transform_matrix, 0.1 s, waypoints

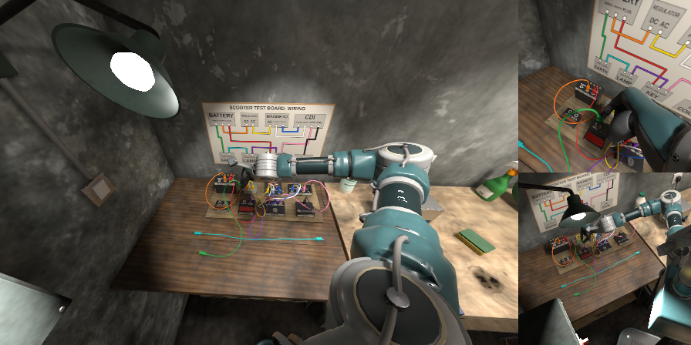R 548 -319 213, 22 29 -93, 83 -56 2, 0, tips 15 36 124, 16 56 125, 7 45 64, -10 42 56, -22 41 51. Base. Camera 118 -59 717, 58 -47 -66, -63 -77 0
matrix: 0.518 0.826 0.220 0.548 0.773 -0.563 0.293 -0.319 0.366 0.018 -0.930 0.213; gripper: 0.000; thumb: 0.015 0.036 0.124; index: 0.016 0.056 0.125; middle: 0.007 0.045 0.064; ring: -0.010 0.042 0.056; little: -0.022 0.041 0.051
base: 0.000 0.000 0.000

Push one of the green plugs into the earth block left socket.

matrix: 0.455 0.840 0.295 0.616 0.722 -0.542 0.430 -0.297 0.521 0.017 -0.854 0.203; gripper: 0.001; thumb: 0.019 0.068 0.108; index: 0.023 0.025 0.108; ring: -0.010 0.041 0.056; little: -0.021 0.041 0.052
